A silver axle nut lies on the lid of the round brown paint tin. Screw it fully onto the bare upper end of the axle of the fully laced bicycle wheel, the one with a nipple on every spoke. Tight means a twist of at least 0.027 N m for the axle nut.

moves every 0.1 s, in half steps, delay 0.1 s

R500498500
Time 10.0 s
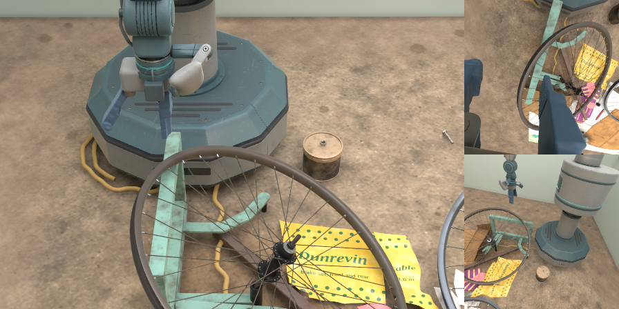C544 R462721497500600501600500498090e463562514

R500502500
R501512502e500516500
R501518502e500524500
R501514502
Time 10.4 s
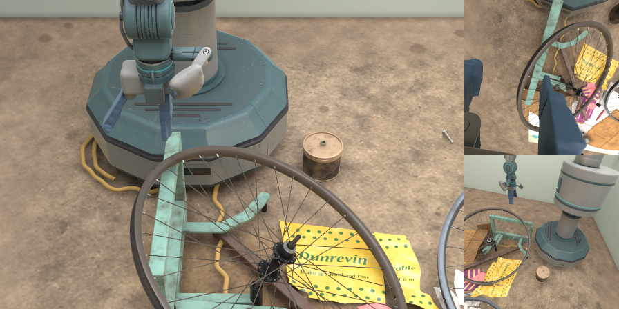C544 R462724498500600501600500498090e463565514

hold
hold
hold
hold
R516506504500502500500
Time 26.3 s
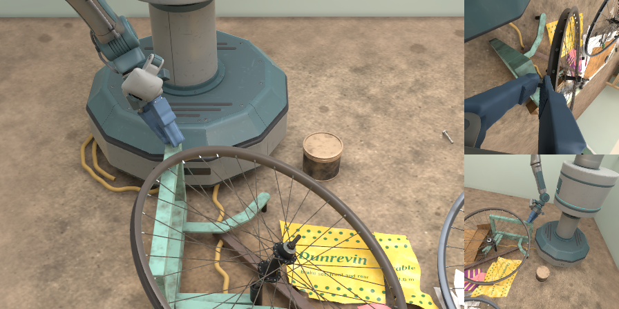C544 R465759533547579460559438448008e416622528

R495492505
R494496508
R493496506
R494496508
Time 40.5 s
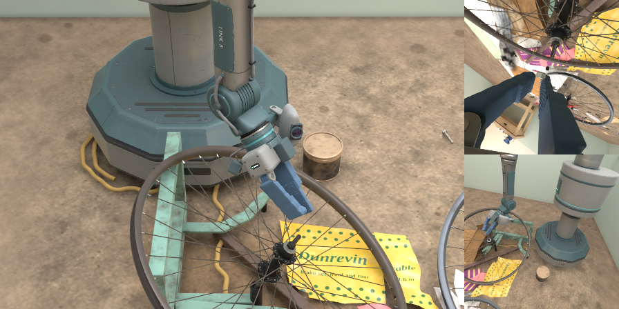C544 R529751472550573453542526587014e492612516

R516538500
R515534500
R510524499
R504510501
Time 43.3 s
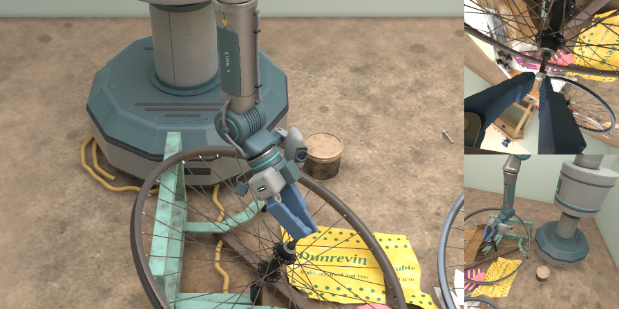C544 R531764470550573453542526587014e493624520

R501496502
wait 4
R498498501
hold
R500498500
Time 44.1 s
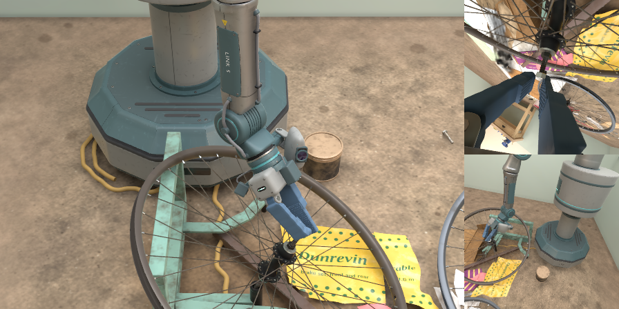C544 R531764470550573453542526587014e493624520

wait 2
R502498499
hold
R502500499
hold
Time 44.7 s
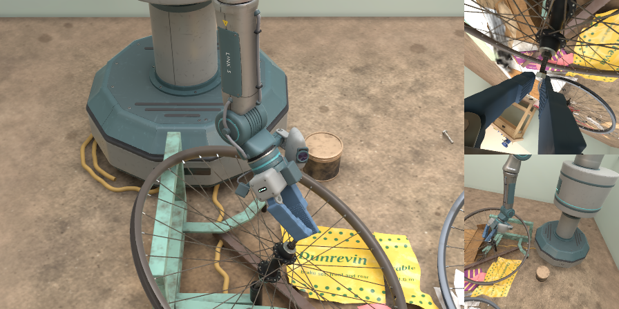C544 R532764470550573453542526587014e493624520

hold
R502498499
hold
R502500499
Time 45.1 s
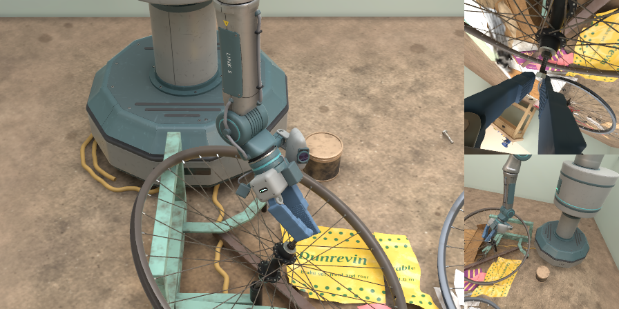C544 R532764470550573453542526587014e493625520

hold
R500498500
hold
hold
hold
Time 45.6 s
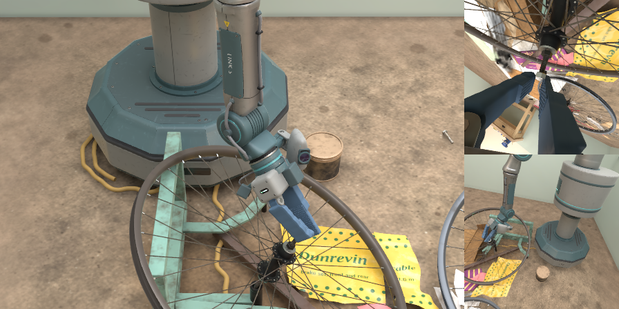C544 R532764470550573453542526587013e493625520

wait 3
R499496498493512498500
R499496496487526497500
R497496497483532498500
R497496495482534501500
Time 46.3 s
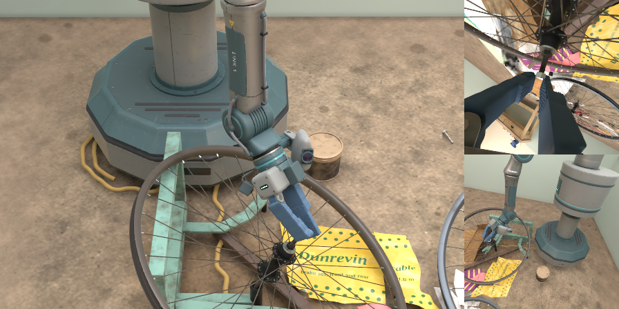C544 R532764469543568441555532577013e498627523

R497496495481536499500
R495496497483534498504
R498494499489522499500
hold
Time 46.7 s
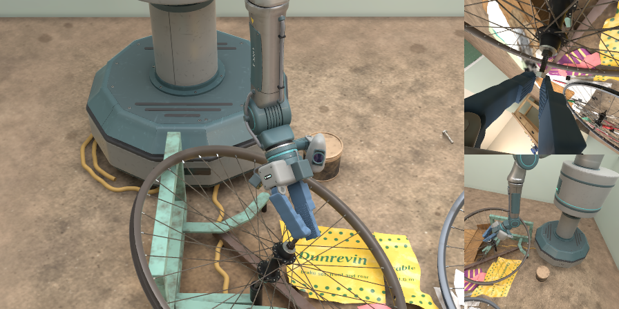C544 R532764467529560425570540559013e507631528

R501494502
hold
hold
R499500502
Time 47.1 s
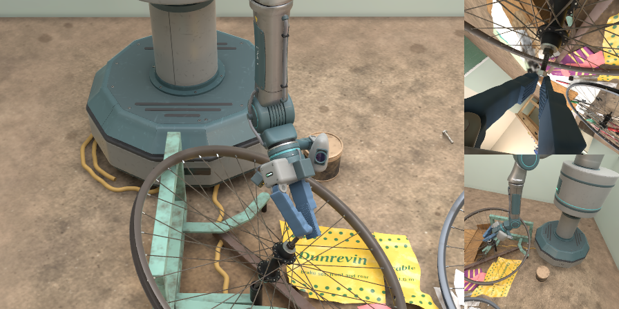C544 R532763467528560425570540559008e507630528

hold
hold
hold
R500496500
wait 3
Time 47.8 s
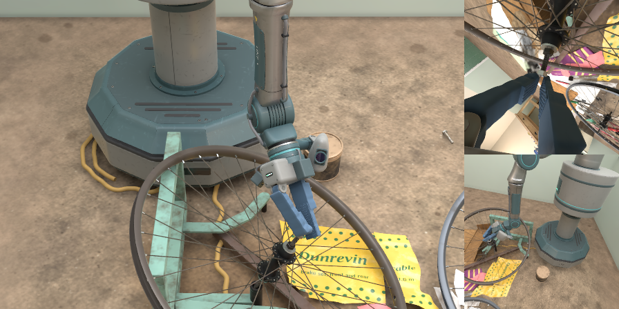C544 R532763467528560425570540559007e507630528

hold
R501498502500500500516
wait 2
R500496500
R500496500498500501505
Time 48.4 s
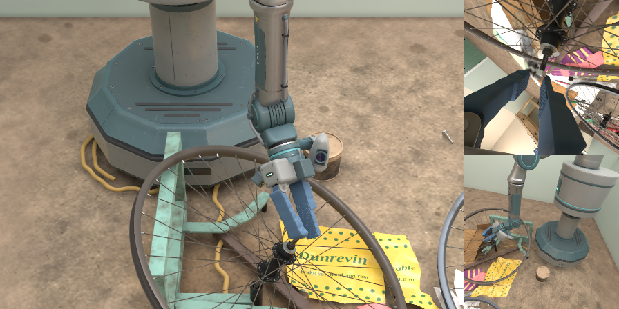C544 R532763467528560425570540559023e507630528

R503496503
R505498505
hold
hold
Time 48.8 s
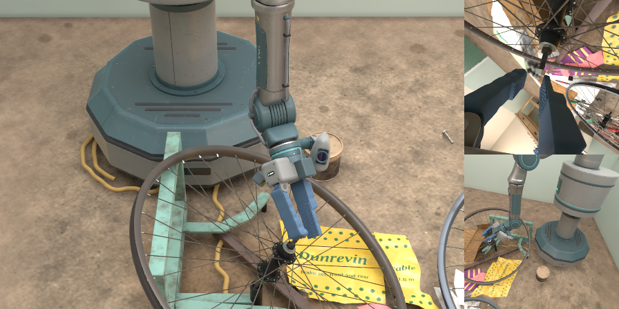C544 R533763468528560425570541558028e508631529

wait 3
R499496502
hold
R498496501
hold
hold
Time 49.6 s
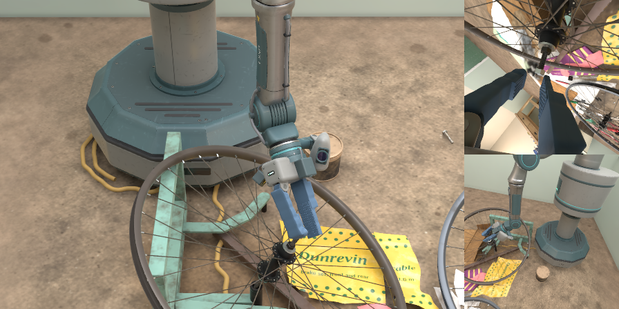C544 R532763468528560425570541558028e508630529

R504482507499500498503
R507468513501502498504
R506466507506510492500
R501476502509520485500
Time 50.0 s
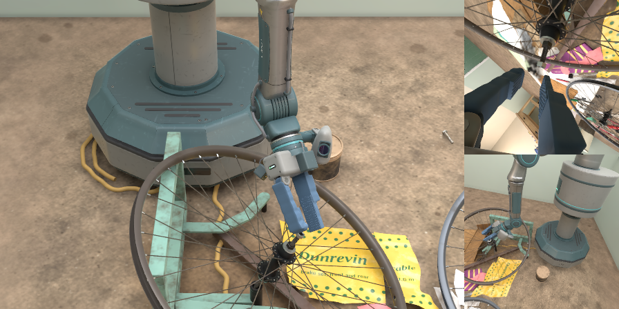C544 R533758470527560425573537557032e511625528

R498484499510526483500
R497490497511528480504
R498490494511528480500
R497492497511526480500
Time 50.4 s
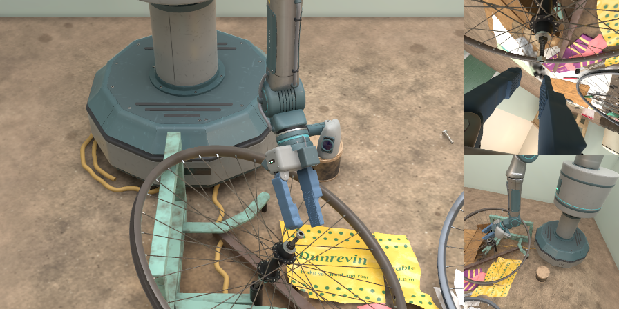C544 R533756469521563425588522543036e514621528

R497492497510526481500
R497492497510528481503
R499494498509528479500
R500494500509528479500
